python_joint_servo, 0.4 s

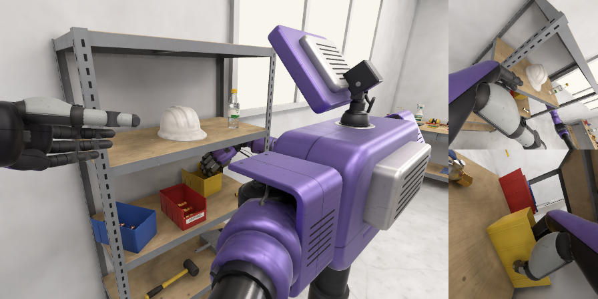R joints 60 30 -52 65 -70 64 77, 928 -162 1018, 43 40 -81, -34 90 27, 20, tips 26 58 218, 36 104 220, 7 103 220, -22 104 213, -49 108 191. L joints 88 122 -60 118 -15 68 -141, 363 540 1572, -5 -98 -17, -97 1 25, 168, tips 26 19 216, 37 -183 218, 7 -183 219, -22 -184 213, -49 -181 180. Torso joints 578. Camera -217 701 1701, 71 -62 -33, -65 -76 1
right.servo_j([1.053, 0.517, -0.901, 1.135, -1.216, 1.124, 1.340])
right.gripper.move(0.020)
right.move_thumb(0.026, 0.058, 0.218)
right.move_index(0.036, 0.104, 0.220)
right.move_middle(0.007, 0.103, 0.220)
right.move_ring(-0.022, 0.104, 0.213)
right.move_little(-0.049, 0.108, 0.191)
left.servo_j([1.536, 2.137, -1.051, 2.051, -0.262, 1.186, -2.455])
left.gripper.move(0.168)
left.move_thumb(0.026, 0.019, 0.216)
left.move_index(0.037, -0.183, 0.218)
left.move_middle(0.007, -0.183, 0.219)
left.move_ring(-0.022, -0.184, 0.213)
left.move_little(-0.049, -0.181, 0.180)
torso.move(0.578)

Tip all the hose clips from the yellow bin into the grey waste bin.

right.servo_j([1.054, 0.516, -0.901, 1.134, -1.216, 1.125, 1.339])
right.gripper.move(0.004)
right.move_thumb(0.026, 0.065, 0.218)
right.move_index(0.036, 0.094, 0.220)
right.move_middle(0.007, 0.093, 0.220)
right.move_ring(-0.022, 0.096, 0.213)
right.move_little(-0.049, 0.100, 0.191)
left.move_index(0.037, -0.182, 0.218)
